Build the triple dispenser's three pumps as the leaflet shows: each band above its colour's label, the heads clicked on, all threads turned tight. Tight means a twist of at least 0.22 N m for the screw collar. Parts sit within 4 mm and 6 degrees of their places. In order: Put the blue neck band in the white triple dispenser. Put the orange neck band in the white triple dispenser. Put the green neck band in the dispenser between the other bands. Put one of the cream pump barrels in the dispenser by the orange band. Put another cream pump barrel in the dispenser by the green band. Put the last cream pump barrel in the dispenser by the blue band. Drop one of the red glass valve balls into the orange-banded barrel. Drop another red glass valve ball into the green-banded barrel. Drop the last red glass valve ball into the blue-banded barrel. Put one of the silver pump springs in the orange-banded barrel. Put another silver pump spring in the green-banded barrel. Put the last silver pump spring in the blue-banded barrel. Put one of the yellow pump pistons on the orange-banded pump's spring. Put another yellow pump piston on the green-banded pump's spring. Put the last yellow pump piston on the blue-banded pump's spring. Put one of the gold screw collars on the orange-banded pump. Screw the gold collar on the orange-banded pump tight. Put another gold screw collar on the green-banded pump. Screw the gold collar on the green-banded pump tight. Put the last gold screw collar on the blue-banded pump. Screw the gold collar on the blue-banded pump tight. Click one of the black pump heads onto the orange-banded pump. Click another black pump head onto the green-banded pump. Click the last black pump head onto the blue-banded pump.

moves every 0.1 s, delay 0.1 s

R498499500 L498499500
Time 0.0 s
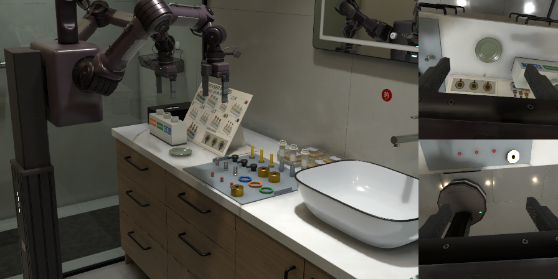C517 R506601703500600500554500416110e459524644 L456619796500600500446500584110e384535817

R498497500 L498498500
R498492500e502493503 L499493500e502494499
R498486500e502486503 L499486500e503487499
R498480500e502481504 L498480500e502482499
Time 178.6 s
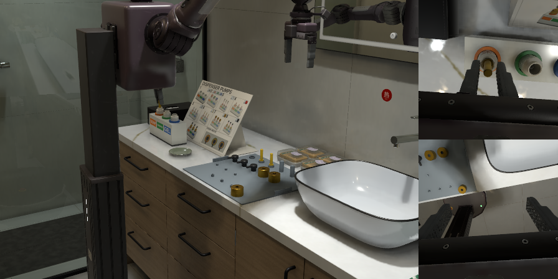C517 R571565665500600500543500410110e517488612 L442646882515598509551500414024e399545815

L504475492
L509479484
L518491473
L525503463
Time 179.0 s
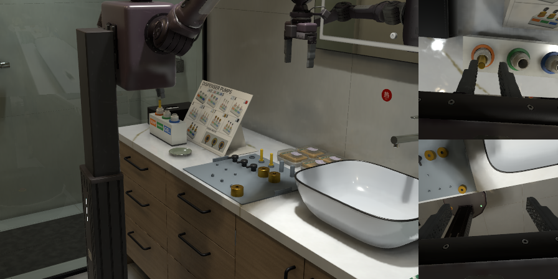C517 R571565665500600500543500410110e517488612 L444638879515598509551500414030e395542814

L529508457
L531508455
L531508455
L531509455
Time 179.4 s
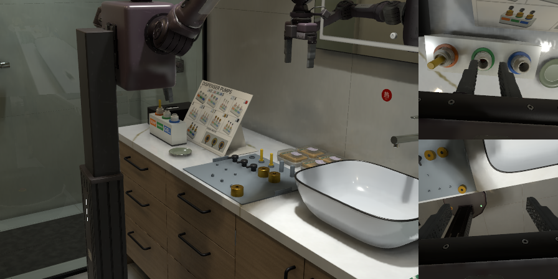C517 R572565665500600500543500410110e518488612 L458641859515598509551500414030e393541813

L530509455
L530508455
L531508454
L531508455
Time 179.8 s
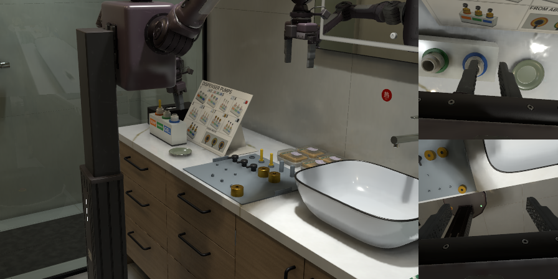C517 R571565665500600500543500410110e517488612 L471645839515598509551500414030e398544815

L531508455e525511509
L530509455e530509509
L531508456e533513507
L531508455e536515506
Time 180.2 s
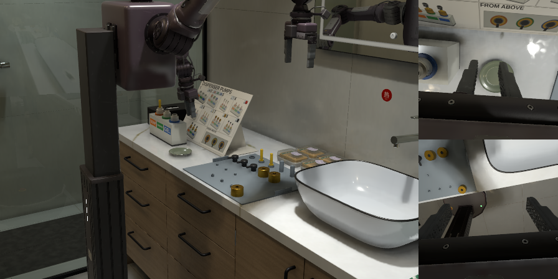C517 R571565665500600500543500410110e517489612 L485649820515598509551500414030e410549818

L531509456
L534508458
L537509461
L539509463
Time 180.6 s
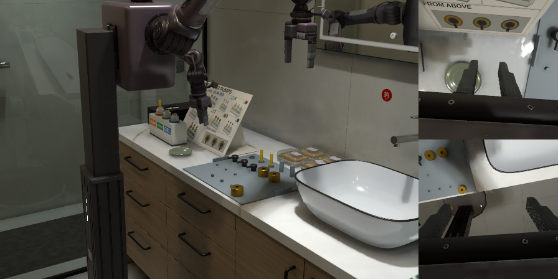C517 R572565665500600500543500410110e517489612 L498653803515598509551500414030e423554819

L542509467
L545509471
L547509475
L548508478
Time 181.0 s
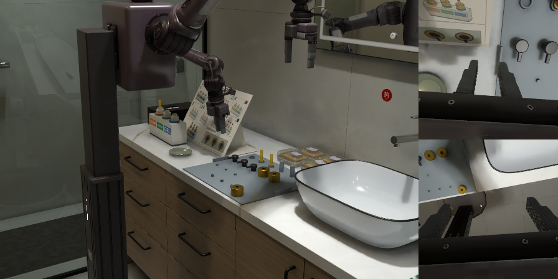C517 R572565665500600500543500410110e517489612 L519658787515599509551500414030e450563812

L549508482
L550508484
L549508486
L546507486
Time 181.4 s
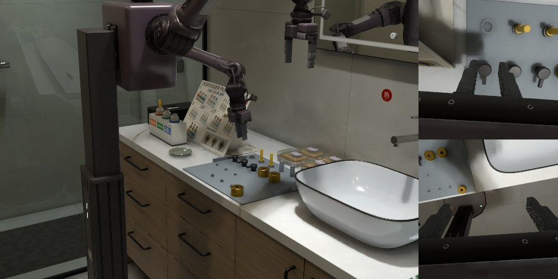C517 R572565664500600500543500410110e517489612 L542662779514599509551500414030e470567798

L536505490
L524502493
L510500498
L501500500
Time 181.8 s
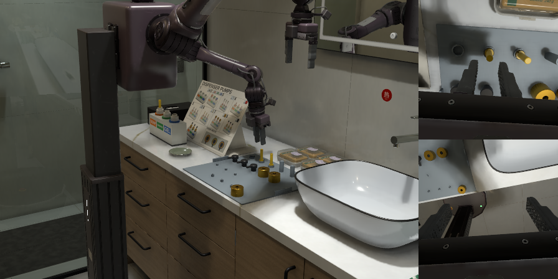C517 R572566664500600500543500410110e517489611 L557664774515599509551500414030e480568788

hold
hold
hold
hold
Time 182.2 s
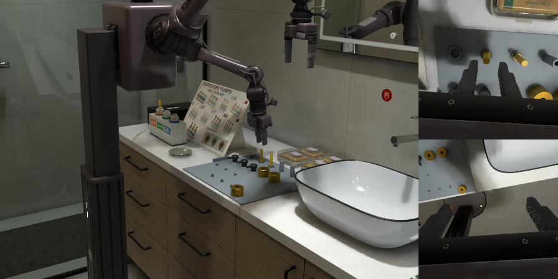C517 R572565664500600500543500410110e517489611 L557665774515598509551500414030e480568788

L498499501
L497499502
hold
hold
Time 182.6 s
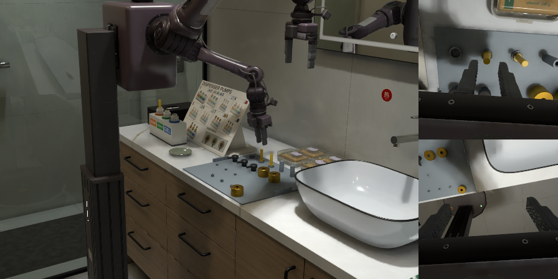C517 R572566664500600500543500410110e517489611 L557665775515598509551500414030e480568788

hold
hold
L500508501
L501517503
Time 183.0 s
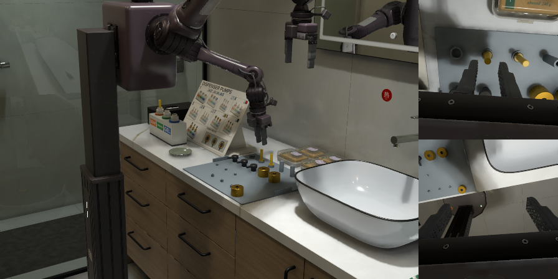C517 R572565664500600500543500410110e517489611 L557666775515598509551500414030e480569788

L500521502
L499519501500500500478
L498514500
L499508500
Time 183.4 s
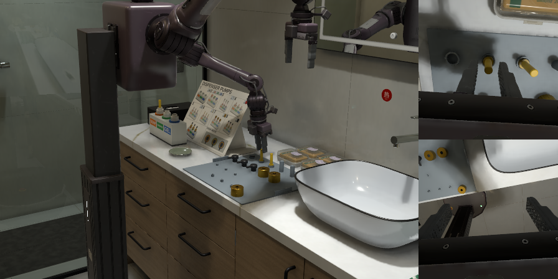C517 R572566664500600500543500410110e517489611 L557674775514599509551500414030e481572783

hold
L498500500
hold
hold
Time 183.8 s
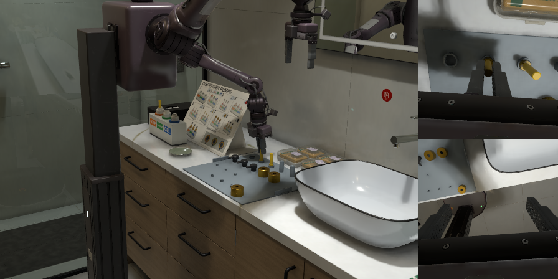C517 R572565664500600500543500410110e517489611 L557676775515599509551500414011e481573782

hold
L498499500500500499496
hold
L498499500500500500504
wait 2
